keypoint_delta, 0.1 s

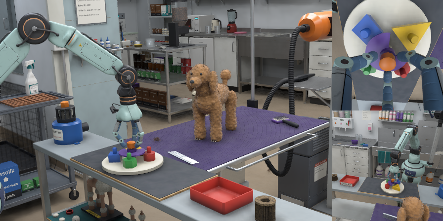R -155 500 1564, 0 100 1, 95 0 30, 41, tips 0 -29 146, 24 15 146, -25 14 147. Base. Camera 597, -1 24 97, 100 5 0

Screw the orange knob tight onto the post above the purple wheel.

R500500500513500470486500530t500500500i500500500m499500500 B500500500
